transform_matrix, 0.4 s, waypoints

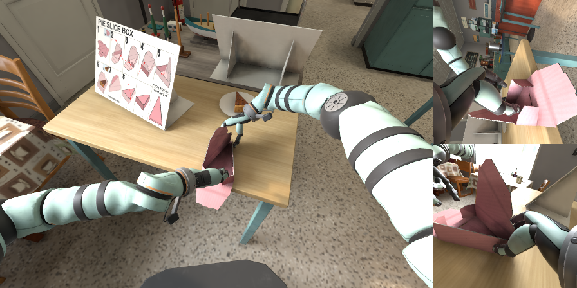R 539 -99 33, -53 22 -82, 32 95 5, 33, tips 13 19 104, 17 74 106, 3 56 105. L 404 -38 70, 58 -21 -78, 1 97 -26, 30, tips 13 -10 105, 13 -68 106, 5 -37 62. Base. Head -6 45. Camera 141 -8 556, 60 -7 -79, -10 -99 1
right matrix: -0.784 0.322 -0.530 0.539 0.236 0.945 0.225 -0.099 0.573 0.051 -0.818 0.033; gripper: 0.033; thumb: 0.013 0.019 0.104; index: 0.017 0.074 0.106; middle: 0.003 0.056 0.105
left matrix: -0.813 0.008 0.582 0.404 -0.144 0.966 -0.215 -0.038 -0.564 -0.258 -0.784 0.070; gripper: 0.030; thumb: 0.013 -0.010 0.105; index: 0.013 -0.068 0.106; middle: 0.005 -0.037 0.062
base: 0.000 0.000 0.000
head: -0.105 0.784

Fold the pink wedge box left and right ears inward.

right matrix: -0.783 0.323 -0.531 0.539 0.237 0.945 0.225 -0.099 0.575 0.050 -0.817 0.032; gripper: 0.019; thumb: 0.012 0.024 0.103; index: 0.017 0.075 0.106; middle: 0.003 0.051 0.104
left matrix: -0.746 0.287 0.601 0.393 0.052 0.924 -0.378 -0.037 -0.664 -0.251 -0.704 0.052; index: 0.013 -0.069 0.106; middle: 0.005 -0.036 0.062
base: 0.000 0.001 -0.001
head: -0.099 0.785
